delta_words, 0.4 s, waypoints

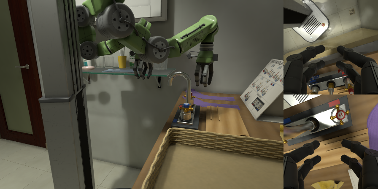R 294 167 832, -1 100 1, 58 0 81, 44, tips 18 -30 147, 18 30 147, -18 30 146, -18 -30 146. L 6 154 968, 0 100 0, 64 0 77, 24, tips 18 20 147, 18 -20 147, -18 -20 147, -18 20 147. Base. Camera 345, 0 26 97, 100 1 0

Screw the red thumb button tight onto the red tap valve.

R left 35 up 11 near 110 ccw 41 open 1t500500500i500500500m500499500r500500500 L left 1 near 1 tipaway 0 open 1t500500501i500500500m500500500r500500500 B500500500
